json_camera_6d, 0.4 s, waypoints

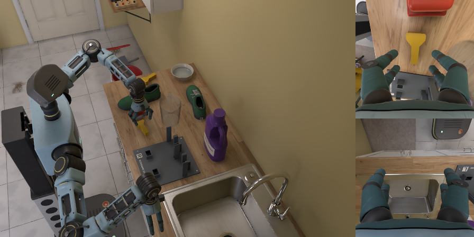R -100 374 1287, -1 67 74, -35 -70 62, 112, tips 19 -66 131, 19 66 131, -19 66 131, -19 -66 131. L -193 1 1781, 3 71 70, 84 -40 37, 65, tips 19 41 131, 19 -41 131, -19 -41 131, -19 40 131. Base. Camera 2325, 1 -67 -74
{"right": {"position": [-0.100, 0.374, 1.287], "rotation": [-0.938, 0.252, -0.238, -0.347, -0.700, 0.624], "gripper": 0.112, "thumb": [0.019, -0.066, 0.131], "index": [0.019, 0.066, 0.131], "middle": [-0.019, 0.066, 0.131], "ring": [-0.019, -0.066, 0.131]}, "left": {"position": [-0.193, 0.001, 1.781], "rotation": [-0.544, -0.577, 0.609, 0.839, -0.401, 0.368], "gripper": 0.065, "thumb": [0.019, 0.041, 0.131], "index": [0.019, -0.041, 0.131], "middle": [-0.019, -0.041, 0.131], "ring": [-0.019, 0.040, 0.131]}, "base": [0.000, 0.000, 0.000]}

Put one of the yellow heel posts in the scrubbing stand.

{"right": {"position": [-0.100, 0.374, 1.287], "rotation": [-0.938, 0.252, -0.238, -0.347, -0.699, 0.625], "gripper": 0.112, "thumb": [0.019, -0.066, 0.131], "index": [0.019, 0.066, 0.131], "middle": [-0.019, 0.066, 0.131], "ring": [-0.019, -0.066, 0.131]}, "left": {"position": [-0.202, 0.033, 1.837], "rotation": [-0.501, -0.598, 0.626, 0.865, -0.367, 0.341], "gripper": 0.065, "thumb": [0.019, 0.042, 0.131], "index": [0.019, -0.041, 0.131], "middle": [-0.019, -0.041, 0.131], "ring": [-0.019, 0.041, 0.131]}, "base": [0.000, 0.000, 0.000]}
